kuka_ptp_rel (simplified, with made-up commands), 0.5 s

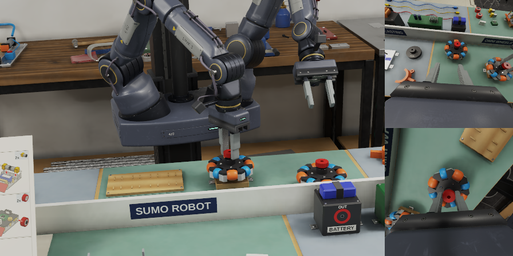R joints -36 54 -16 76 -6 60 -84, 523 10 85, 0 0 -100, -93 -38 0, 31. L joints 43 8 33 125 17 -1 131, 498 273 177, 75 -14 -65, -18 -98 0, 45. Torso joints 523. Base. Camera 1892 -384 717, -91 20 -37, 23 97 -5

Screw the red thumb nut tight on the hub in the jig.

R: PTP_REL {A1 -7.99, A2 3.43, A3 -14.83, A4 -0.14, A5 14.59, A6 0.37, A7 54.61}
R: GRIP(28.3)
L: PTP_REL {A1 0.18, A2 0.16, A3 0.17, A4 0.06, A5 -0.07, A6 -0.19, A7 -0.03}
SET_torso({t1 0.9})
